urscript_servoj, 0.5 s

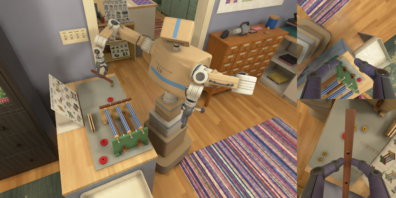R joints 131 51 -130 99 -79 22 121, 383 -417 258, 0 -1 -100, 98 18 0, 11, tips 0 -12 145, 0 16 145. L joints 149 57 -123 132 -81 24 16, 319 352 319, 17 0 -99, 79 60 14, 34, tips 0 26 146, 0 -25 147. Torso joints 515. Base. Camera 915 679 1116, -50 -52 -69, -74 67 3
servoj([2.2859, 0.8899, -2.2695, 1.7246, -1.3867, 0.3840, 2.1118]) # right
rq_move(233) # right
set_thumb([0.000, -0.012, 0.145]) # right
set_index([0.000, 0.016, 0.145]) # right
servoj([2.5965, 0.9983, -2.1390, 2.3046, -1.4082, 0.4194, 0.2879]) # left
rq_move(185) # left
set_thumb([0.000, 0.026, 0.146]) # left
set_index([0.000, -0.025, 0.147]) # left
set_torso([0.515])
set_base([0.000, 0.000, 0.0000])

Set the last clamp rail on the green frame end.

servoj([2.2453, 0.7652, -2.2168, 1.7389, -1.3358, 0.4243, 2.0988]) # right
rq_move(255) # right
set_thumb([0.000, 0.015, 0.129]) # right
set_index([0.000, -0.023, 0.121]) # right
servoj([2.5994, 1.0002, -2.1380, 2.3064, -1.4093, 0.4215, 0.2882]) # left
